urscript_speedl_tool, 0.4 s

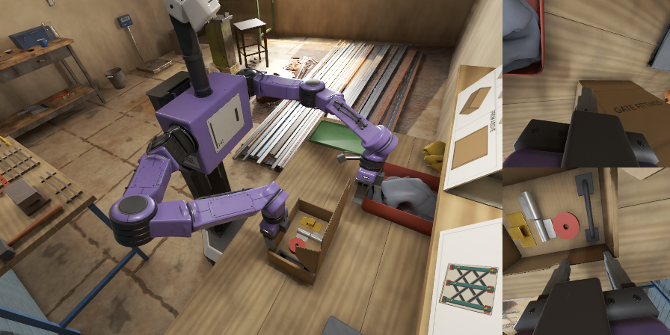R -9 729 391, 1 100 -1, -54 0 -84, 65. L 273 674 474, -20 93 -31, -50 -37 -78, 0. Base. Camera 815, -9 71 70, 99 13 0

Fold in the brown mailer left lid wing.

speedl(in_tool([0.000, 0.000, 0.000, 0.00, 0.00, 0.00]), a=5) # right
rq_move(77) # right
speedl(in_tool([0.003, -0.004, 0.002, 0.00, 0.00, 0.00]), a=5) # left
rq_move(255) # left
set_base([0.000, 0.000, 0.000])
